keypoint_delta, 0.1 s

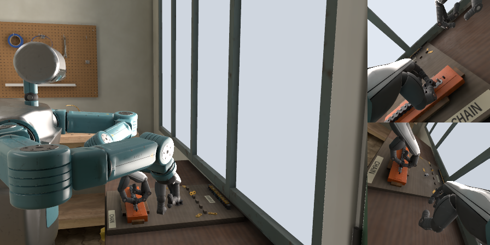R -41 355 840, 0 100 0, 37 0 93, 12, tips 18 28 106, 17 66 108, 6 43 74. L -148 397 998, 5 100 -6, -98 4 -21, 2, tips 18 -34 107, 19 -55 108, 7 -45 63. Base. Camera 445, 0 13 99, 100 -1 0

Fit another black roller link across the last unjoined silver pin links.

R500500500t500499500i500500500m499500500 L500506500504500501496500499t500496498i500505498m500500500
